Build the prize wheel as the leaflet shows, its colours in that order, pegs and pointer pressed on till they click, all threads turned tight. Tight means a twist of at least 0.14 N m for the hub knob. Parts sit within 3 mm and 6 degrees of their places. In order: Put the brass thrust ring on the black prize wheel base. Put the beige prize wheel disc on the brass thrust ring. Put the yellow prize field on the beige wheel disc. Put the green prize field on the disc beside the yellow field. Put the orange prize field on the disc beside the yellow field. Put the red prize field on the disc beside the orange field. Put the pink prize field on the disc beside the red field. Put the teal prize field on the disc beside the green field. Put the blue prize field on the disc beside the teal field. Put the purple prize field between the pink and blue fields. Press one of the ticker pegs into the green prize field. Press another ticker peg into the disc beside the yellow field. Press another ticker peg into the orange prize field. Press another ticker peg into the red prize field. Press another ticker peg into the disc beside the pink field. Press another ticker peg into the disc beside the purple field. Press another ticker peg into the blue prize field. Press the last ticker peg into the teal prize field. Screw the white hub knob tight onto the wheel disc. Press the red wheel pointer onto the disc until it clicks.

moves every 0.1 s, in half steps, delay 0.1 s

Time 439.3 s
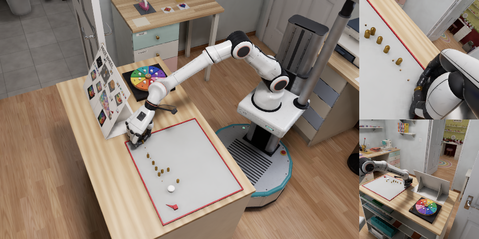C549 R470815480496600495435493425000t524549655i526580658m509561605r486557594l469555585e578705537

Rt502512495i502489494r500500496
Rt501512495i502488494m500500495r500500496l501501496
Rm500500496r500500496
R502494500m500500496r500500496l501501497
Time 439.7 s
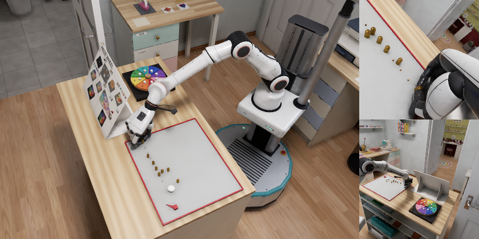C549 R470816480496600495435493425000t525550654i526579656m509562600r486557589l470556580e578705537

R502486500t502512495m500500496r500501496l500501497
R502476500
R504468501m500500496r500501496l500501497
R506456503m500500496r499501496l500501497
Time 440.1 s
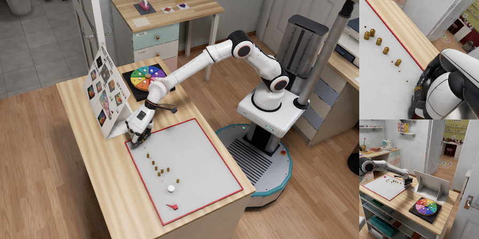C549 R470813480496600495435493425000t524550654i526578656m509562595r486558585l470558576e579705538

R508448510500502500500
R525442529500504500500m500501497r499502498l500501498
R546442549
R560454565500502500500
